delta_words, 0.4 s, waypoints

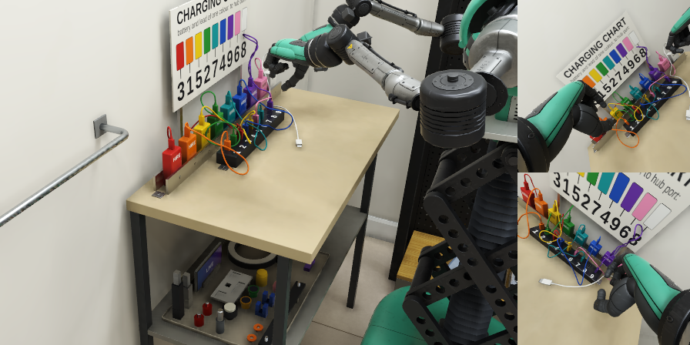R 157 590 1586, -7 98 -18, -98 -4 19, 15, tips 17 26 106, 17 68 107, 6 43 74, -10 40 66, -21 39 59. L 64 497 1286, -32 89 31, 63 45 -64, 15, tips 15 -26 124, 15 -67 125, 6 -44 74, -10 -40 66, -22 -39 60. Base. Camera 744, 2 50 87, 100 -4 0

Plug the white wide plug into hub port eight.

R left 15 down 58 near 79 tipaway 10 ccw 8 tipright 2 close 1t500500500i500500500m500500499r500500500l500500499 L left 2 down 33 near 4 tipaway 1 cw 1 tipright 26 open 1t499501500i501500500m499500500r500500500l500500500 B500500500
